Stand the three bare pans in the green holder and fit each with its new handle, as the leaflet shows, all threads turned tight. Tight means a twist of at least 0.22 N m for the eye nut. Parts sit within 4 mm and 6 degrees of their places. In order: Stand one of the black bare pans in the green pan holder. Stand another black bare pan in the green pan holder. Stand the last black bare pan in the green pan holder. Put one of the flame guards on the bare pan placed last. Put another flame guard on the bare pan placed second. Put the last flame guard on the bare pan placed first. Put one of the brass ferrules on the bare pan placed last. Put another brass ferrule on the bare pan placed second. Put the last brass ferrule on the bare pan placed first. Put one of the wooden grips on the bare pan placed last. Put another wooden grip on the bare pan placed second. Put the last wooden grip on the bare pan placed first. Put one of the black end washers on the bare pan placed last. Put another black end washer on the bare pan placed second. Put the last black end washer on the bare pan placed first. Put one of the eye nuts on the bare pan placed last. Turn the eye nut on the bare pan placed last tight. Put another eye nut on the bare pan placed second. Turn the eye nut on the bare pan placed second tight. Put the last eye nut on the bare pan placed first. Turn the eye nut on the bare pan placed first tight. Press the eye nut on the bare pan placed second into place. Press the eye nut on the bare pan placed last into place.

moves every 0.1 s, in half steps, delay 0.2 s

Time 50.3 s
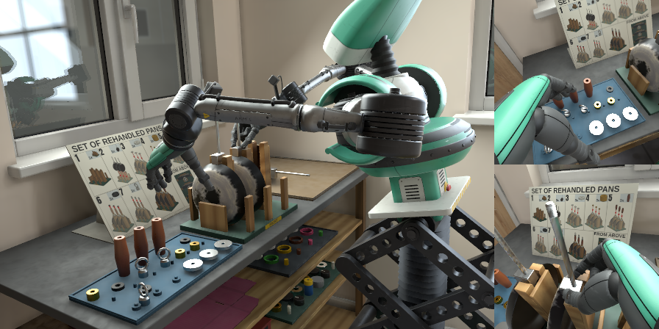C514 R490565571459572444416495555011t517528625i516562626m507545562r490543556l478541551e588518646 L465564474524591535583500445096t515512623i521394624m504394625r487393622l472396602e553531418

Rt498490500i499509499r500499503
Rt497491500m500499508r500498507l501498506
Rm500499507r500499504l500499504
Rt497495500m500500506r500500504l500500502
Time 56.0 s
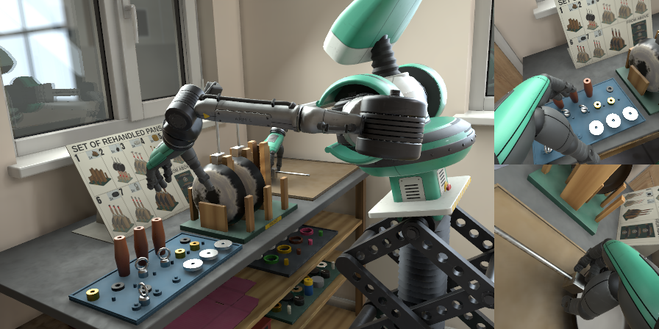C514 R518608648497600501446499416026t515518624i515575626m507544574r490540566l479539559e610543656 L465564474523591535583500445096t515512623i521394624m504394625r487393622l472396602e553531418

Ri500494500
Rt500504500i500494500
Rt500504500i500494500
Rt500504500i500494500
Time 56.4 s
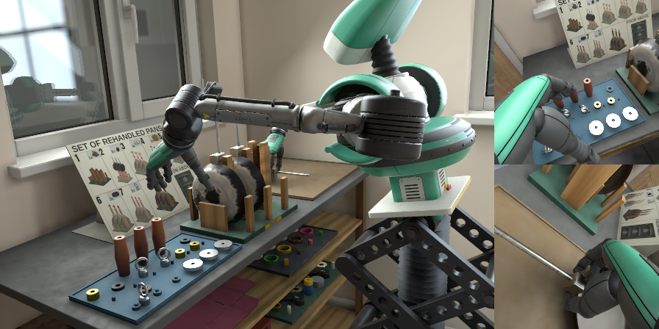C514 R518608648497600501446499416020t515522624i515570626m507544574r490540566l479539559e610543656 L465564474524591535583500445096t515512623i521394624m504394625r487393622l472396602e553531418

Rt500504500i500493500
Rt500504500i500499499
Rt500505500i500500499
Rt500505500
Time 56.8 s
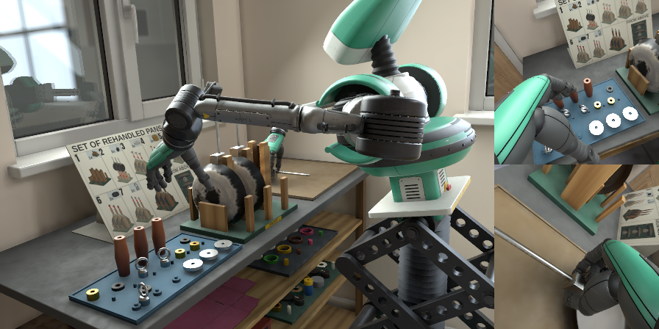C514 R518608647497600501446499416013t515526624i515564626m507544574r490540566l479539559e610543656 L465564474524591535583500445096t515512623i521394624m504394625r487393622l472396602e553531418

Rt500505499i501492499
Rt501515495i503481495m500500497r500500498l500500498
Rt503525490i505472489r500500497
Rt503528489i505471487m500500497r500500497l501500497
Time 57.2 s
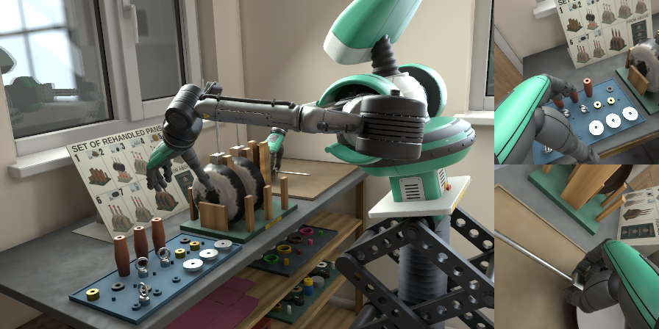C514 R518608648497600501446499416009t515530625i515564625m507544574r490540566l479539559e610543656 L465564474523591535583500445096t515512623i521394624m504394625r487393622l472396602e553531418

Rt503530488i505471487m500500497r500500497
Rt503529488m500500497r500500497l501501498
Ri504471486m500500497r500500497l500500498
Rm500500497r500500497l500500498
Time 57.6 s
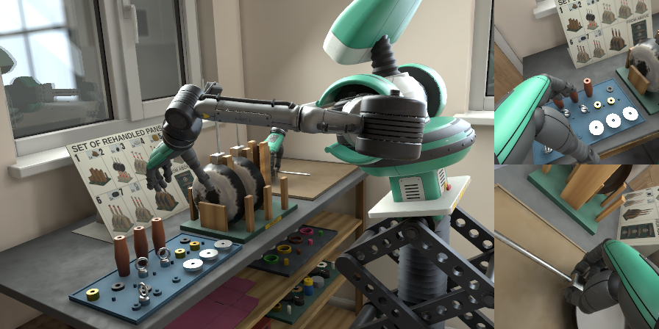C514 R518608648496600501446499416007t516530624i517561626m507544570r490540562l479539556e610543656 L465564474524591535583500445096t515512623i521394624m504394625r487393622l472396602e553531418

hold
R500498500m500500497r500501497l500501498
R498494497501502497500
R493490493499506498500m500500497l500501498
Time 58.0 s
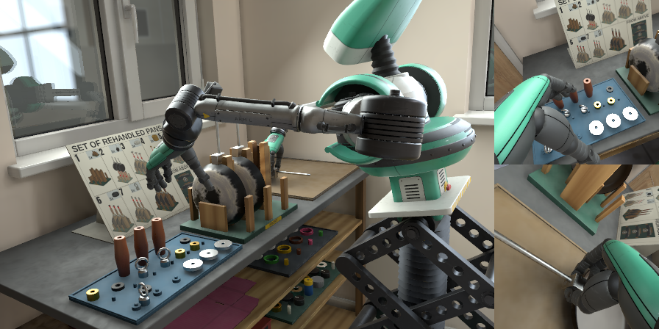C514 R518608648496600501446499416007t515531624i516561626m507544566r490540559l479540554e610543656 L465564474524591535583500445096t515512623i521394624m504394625r487393622l472396602e553531418

R489480486499512498500
R482472480499518498500m500501498r499501499l500501499
R478468476498522497500e497478499
R476464475496524498500e497476499
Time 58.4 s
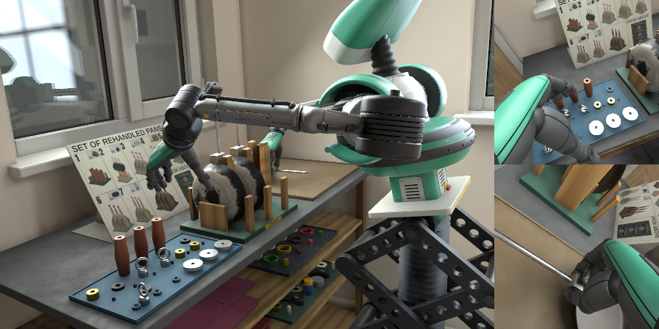C514 R516606646498600501441500419007t515531624i516561626m507544563r490541557l479541551e609542656 L465564474524591535583500445096t515512623i521394624m504394625r487393622l472396602e553531418

R475460473496526498500r500502499
R474460474495526496500
R469462475494528494500
R466462477492530495500
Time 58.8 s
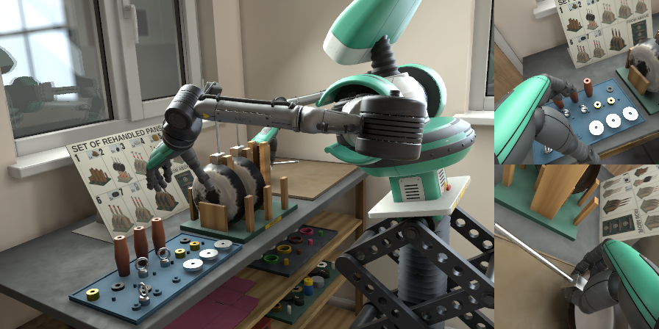C514 R511599640501600498427499431007t515531624i516561626m507545562r490543556l478542551e609538656 L465564474524591535583500445096t515512623i521394624m504394625r487393622l472396602e553532418

R463462476491532494500
R463462476490532495500
R464462481490532495500e478476493
R464462485487532494500e476478492
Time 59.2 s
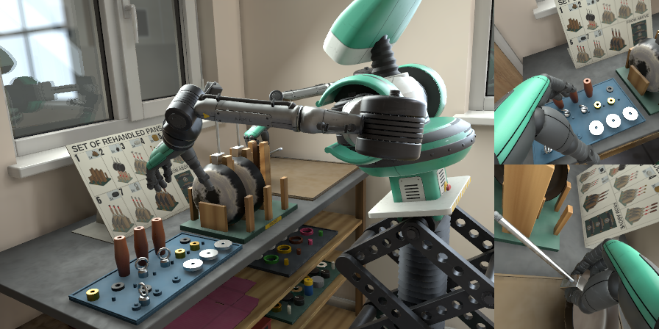C514 R504591635505599491414499449007t515531624i516561626m507545562r490543556l478542551e605534655 L465564474524591535583500445096t515512623i521394624m504394625r487393622l472396602e553532418

R465460487484532494500e476482492
R466464489482530495500e478486493
R466462491481530496500t504529488e483484492
R470466494478530495500e486486493
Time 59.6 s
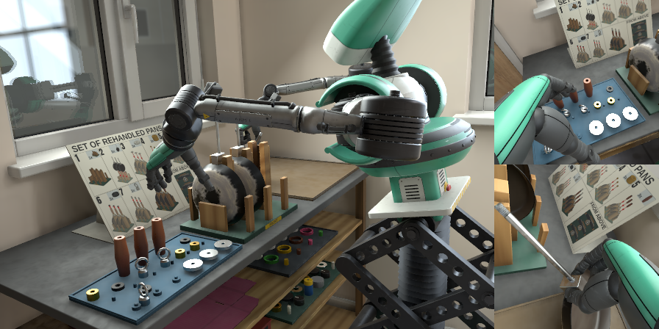C514 R496583631506598479405500470007t515531624i516561626m507545562r490543556l478542551e600530653 L465565474524591535583500445096t515512623i521394624m504394625r487393622l472396602e553532418

R473466496476528496500
R477470498475526497500
R481470500474526500500
R485472503472526501500
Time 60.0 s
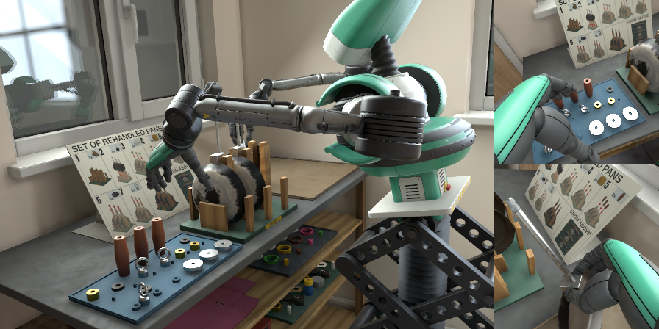C514 R490576630503592462400500491007t515531624i516561626m507545562r490543556l478542551e596528652 L465564474523591535583500445096t515512623i521394624m504394625r487393622l472396602e553531418

R491470504472524501500
R494466506471522502500
R498460504471522502500
R501456504469522504500
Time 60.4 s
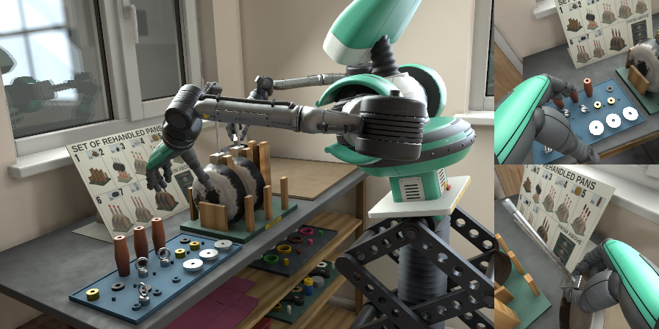C514 R487570629494582444400499509007t515531624i516561626m507545562r490543556l478542551e597529653 L465565474524591535583500445096t515512623i521394624m504394625r487393622l472396602e553531418

R502450503470522505500
R504450502471522507500e530494506
R503442498472520509500t505528488
R506438491476518506500
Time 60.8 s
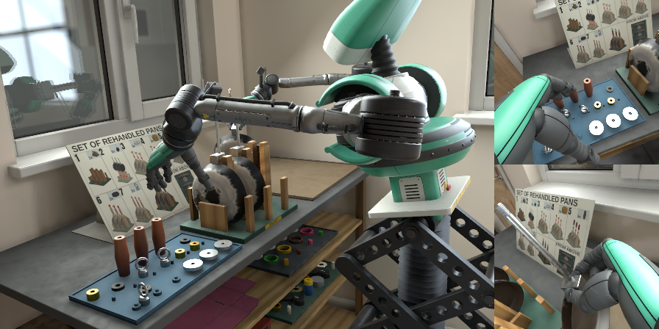C514 R486560630481568429403500525007t515531624i516561626m507545562r490543556l478542551e602530654 L465565474524591535583500445096t515512623i521394624m504394625r487393622l472396602e553531418

R509430480480516506500
R512424471484514505500
R515420461487512506500e528462496 Le500500500
R517418453489512505500
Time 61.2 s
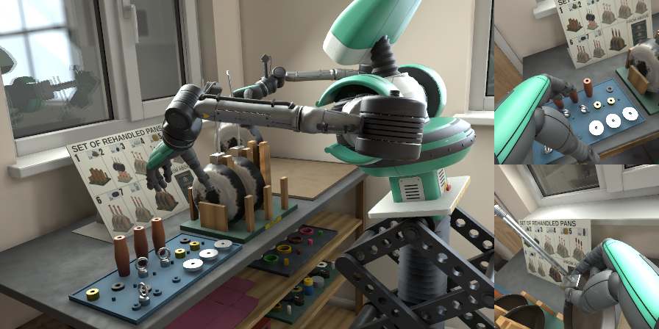C514 R487547627468554422407500538008t516531624i516561626m507545562r490543556l478542551e609528655 L465564474524591535583500445096t515512623i521394624m504394625r487393622l472396602e553532418

R518418450491512504500
R518420448491512504500
R518424443492512503500
R520430439495512503500
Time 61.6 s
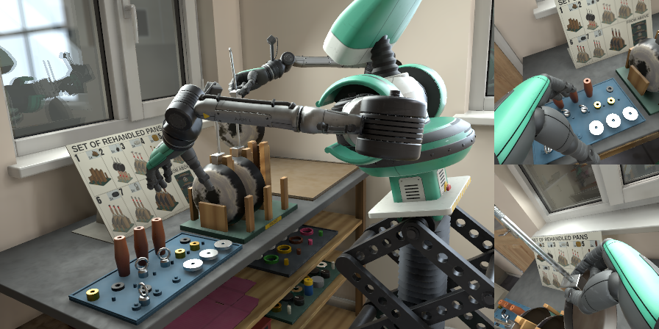C514 R490530617460547421411500546008t516531624i516561626m507545562r490543556l478542551e614519653 L465564474524591535583500445096t515512623i521394624m504394625r487393622l472396602e553532418

R523440433497510502500
R524452430498508501500e514454477
R521468429e505472485
R520480435e500486493
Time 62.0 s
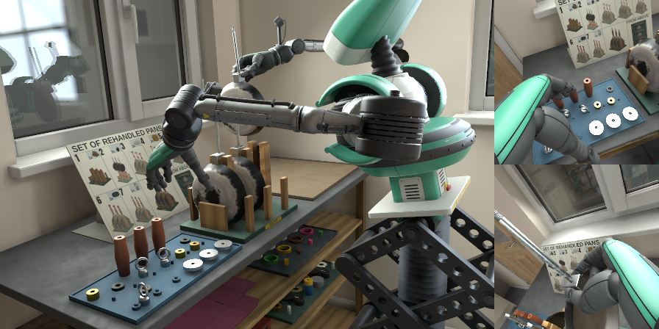C514 R494516604452544424415500553008t515531624i516561626m507545562r490543556l478542551e619508649 L465564474524591535583500445096t515512623i521394624m504394625r487393622l472396602e553532418

R518490443e495494496
R514496452e494498499
R513500461e493500500
R509498470e494500499
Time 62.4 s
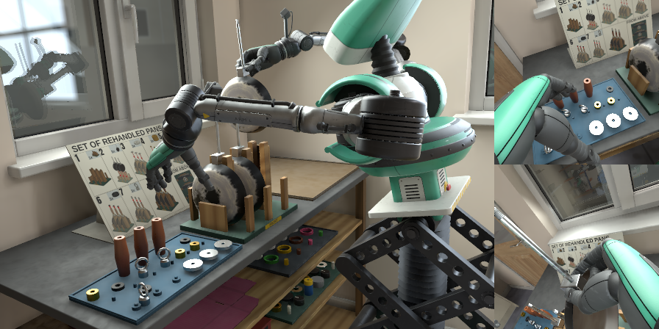C514 R497513591451544424416500554008t516531624i516561626m507545562r490543556l478542551e619503646 L465565474524591535583500445096t515512623i521394624m504394625r487393622l472396602e553531418

R507498478t505528489i505470486e496502501
R504498488e495506503
Re497504502
hold
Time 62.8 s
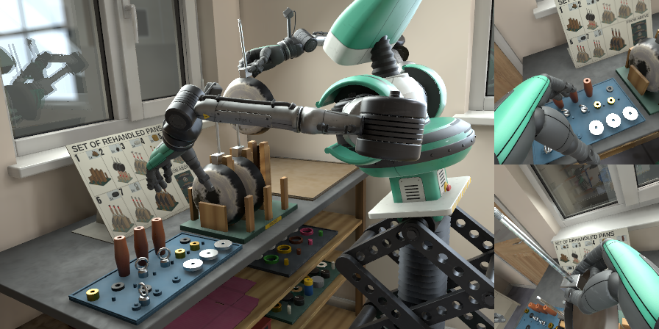C514 R499513585451544424416500554008t516530624i516561625m507545562r490543556l478542551e618503646 L465565474524591535583500445096t515512623i521394624m504394625r487393622l472396602e553532418

hold
hold
R500504493500504500500e496500501
R501514487501506502500e494502502
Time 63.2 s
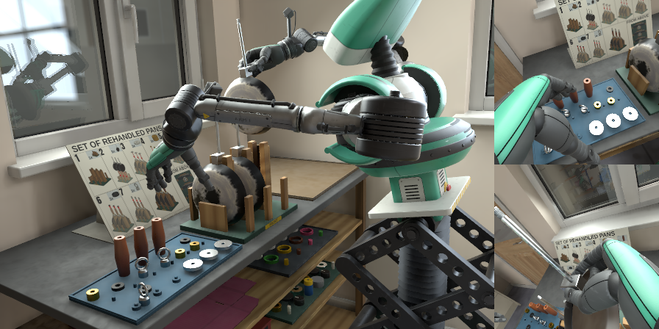C514 R499513585452544424416500554008t516530624i516561625m507545562r490543556l478542551e618504647 L465564474524591535583500445096t515512623i521394624m504394625r487393622l472396602e553532418

R501532487502504503500e492510505
R500546493
R503554501500502500500
R507558507503502498500
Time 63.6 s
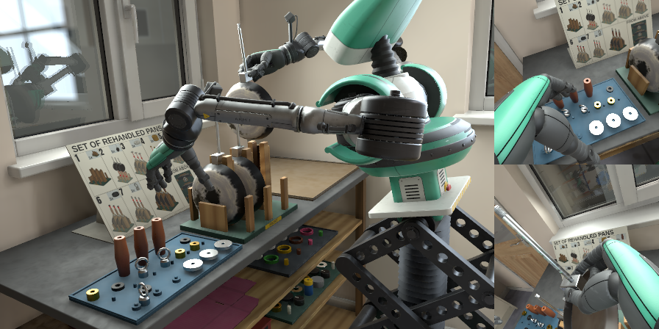C514 R499518583449544426417498556008t516530624i516561625m507545562r490543556l478542551e617505647 L465564474523591535583500445096t515512623i521394624m504394625r487393622l472396602e553532418

R514556517508500495500
R519556526512500492500e519514507
R522556531515500490500
R521556529515500490500
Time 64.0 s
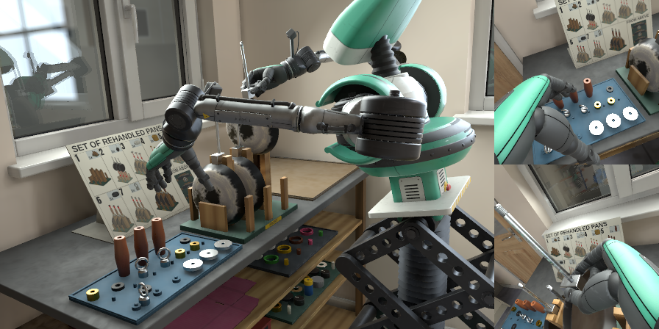C514 R500530585449548428418498557008t516530624i516561625m507545562r490543556l478542551e617509650 L465565474524591535583500445096t515512623i521394624m504394625r487393622l472396602e553532418

R515560519517500489500
R507564510518500488500
R501566502520500487500e478492495
R501564497520500487500e472488494
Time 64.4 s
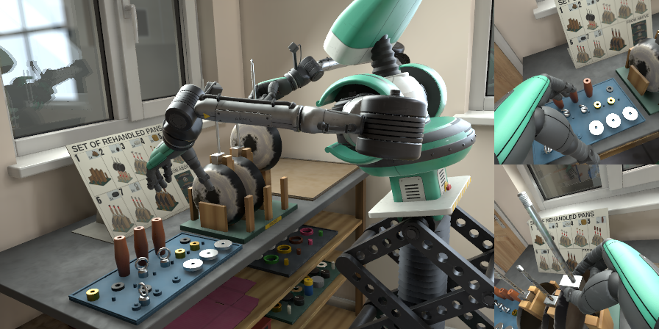C514 R504543590453559434418498557008t516530624i516561625m507545562r490543556l478542551e620512651 L466564474524591535583500445096t515512623i521394624m504394625r487393622l472396602e553531418

R501552497517502489500e472492494
R502536499512502492500e478496495
R502520499e489498498
hold
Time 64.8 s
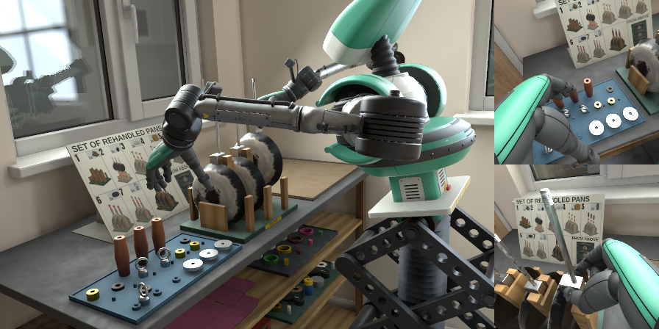C514 R504556590458571443418498557008t517530624i516561625m507545562r490543556l478542551e615511650 L465565474524591535583500445096t515512623i521394624m504394625r487393622l472396602e553531418

R501500502
R501498502
hold
R500502500
R500504500501498502500
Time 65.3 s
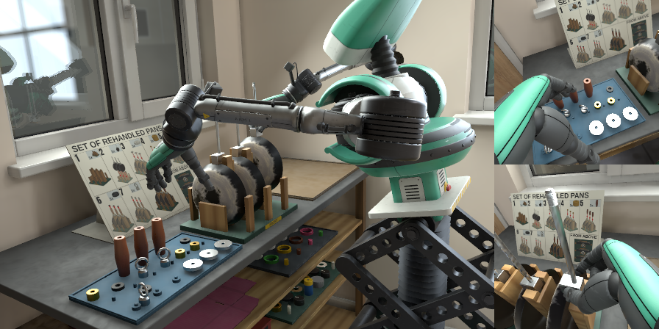C514 R504558590459572444418498557008t517530624i516561625m507545562r490543556l478542551e614511650 L465564474524591535583500445096t515512623i521394624m504394625r487393622l472396602e553532418

R499506503
R501508504503498501500
R501508502
R500508500t502528489
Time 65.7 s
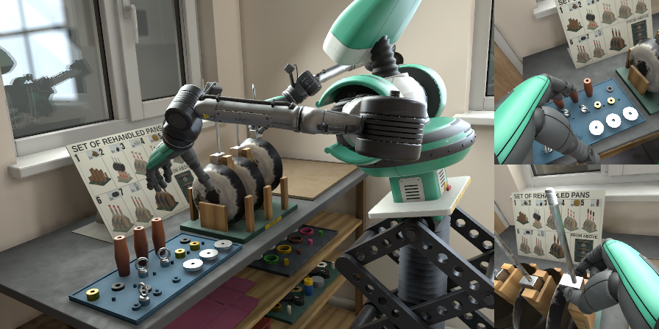C514 R504559591459572444417497556008t517530624i516561625m507545562r490543556l478542551e614512651 L465565474524591535583500445096t515512623i521394624m504394625r487393622l472396602e553532418

R502508499
R502508499
R501508502
R501508502
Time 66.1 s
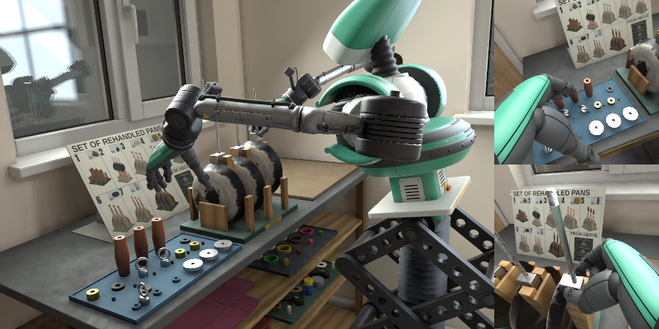C514 R504562591459572444417497556008t517530624i516561625m507545562r490543556l478542551e613513651 L465565474524591535583500445096t515512623i521394624m504394625r487393622l472396602e553532418

R501510502
R502510499
R502508499
R502504499
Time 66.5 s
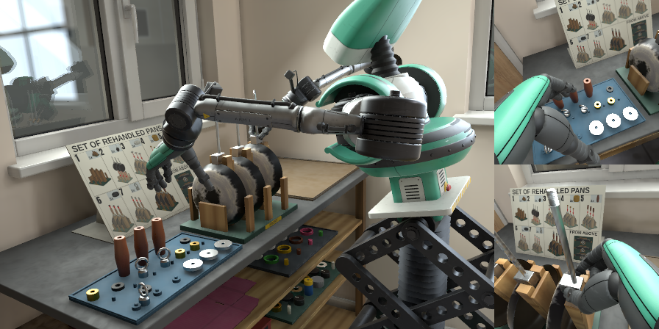C514 R504564591459572444417496556008t516530624i516561625m507545562r490543556l478542551e613514651 L465564474524591535583500445096t515512623i521394624m504394625r487393622l472396602e553532418

R500502500
hold
hold
R503498501
